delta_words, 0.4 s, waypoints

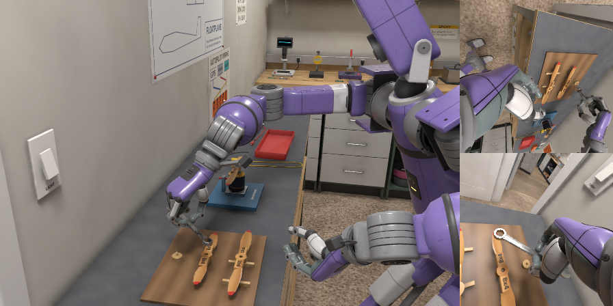R -93 482 831, -6 100 -1, -80 -5 -60, 2, tips 18 34 106, 19 57 108, 7 45 65, -10 42 58. L 123 433 692, -54 0 84, 0 -100 0, 23, tips 15 -28 125, 23 -65 125, 6 -66 125, -10 -40 66. Base. Camera 583, 0 35 94, 100 -1 0

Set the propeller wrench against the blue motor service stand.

R right 11 up 12 away 23 tipaway 4 ccw 31 close 2t500502498i500496499m500500500r500500500 L left 11 away 35 tipaway 0 close 1t500500500i500501500m500500500r500500499 B500500500
